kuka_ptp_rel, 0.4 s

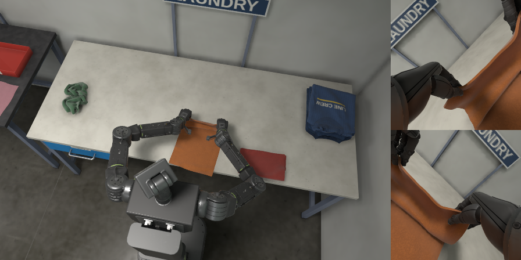R joints 40 40 -55 96 10 -48 53, 627 -172 896, 37 5 -93, 92 12 37, 0, tips 14 33 106, 19 46 107, 4 44 107, -11 38 103, -23 40 92. L joints 69 22 -94 81 11 -47 81, 649 12 896, 36 -9 -93, -90 23 -37, 0, tips 12 -31 106, 17 -42 105, 3 -41 107, -11 -38 102, -23 -40 92. Torso joints 756. Base. Camera -220 -154 2467, 45 6 -89, 18 -98 2

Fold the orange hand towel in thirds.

R: PTP_REL {A1 -8.04, A2 1.07, A3 2.53, A4 4.55, A5 -11.35, A6 2.39, A7 6.24}
R: GRIP(0.5)
L: PTP_REL {A1 -4.61, A2 2.53, A3 0.11, A4 5.63, A5 -10.79, A6 -3.21, A7 5.55}
